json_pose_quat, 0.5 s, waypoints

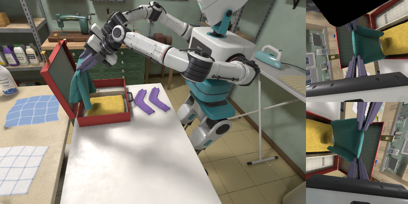R 735 -100 320, 74 -2 -67, 67 -2 74, 6. L 738 27 322, 71 -28 -65, -67 2 -74, 7. Base. Camera 618 729 681, -24 -74 -63, -96 26 7
{"right": {"position": [0.735, -0.100, 0.320], "rotation": [0.292, 0.655, 0.637, 0.283], "gripper": 0.006}, "left": {"position": [0.738, 0.027, 0.322], "rotation": [0.197, -0.594, 0.685, -0.372], "gripper": 0.007}, "base": [0.000, 0.000, 0.000]}

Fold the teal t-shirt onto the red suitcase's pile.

{"right": {"position": [0.785, -0.106, 0.311], "rotation": [0.326, 0.639, 0.622, 0.314], "gripper": 0.007}, "left": {"position": [0.788, 0.021, 0.314], "rotation": [0.230, -0.574, 0.675, -0.403], "gripper": 0.008}}
